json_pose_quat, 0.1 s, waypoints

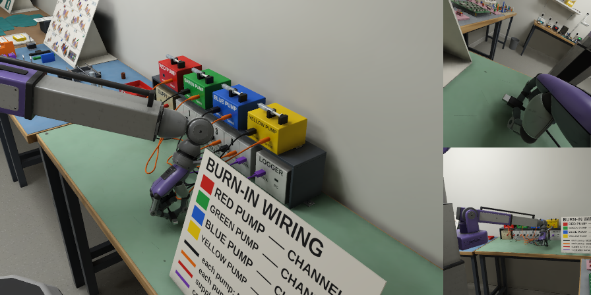R 672 -221 818, 8 -23 -97, -96 -26 -2, 0, tips 17 35 104, 19 60 103, 7 33 70, -8 29 64, -17 31 56. Base. Camera 647 -1085 1530, 15 85 -51, 98 -18 -1
{"arm": {"position": [0.672, -0.221, 0.818], "rotation": [0.068, 0.788, -0.603, 0.102], "gripper": 0.000, "thumb": [0.017, 0.035, 0.104], "index": [0.019, 0.060, 0.103], "middle": [0.007, 0.033, 0.070], "ring": [-0.008, 0.029, 0.064], "little": [-0.017, 0.031, 0.056]}, "base": [0.000, 0.000, 0.000]}

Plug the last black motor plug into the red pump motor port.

{"arm": {"position": [0.658, -0.197, 0.821], "rotation": [0.069, 0.818, -0.562, 0.101], "gripper": 0.001, "thumb": [0.019, 0.044, 0.099], "index": [0.020, 0.052, 0.100], "middle": [0.007, 0.032, 0.069], "ring": [-0.008, 0.029, 0.062], "little": [-0.017, 0.031, 0.057]}}
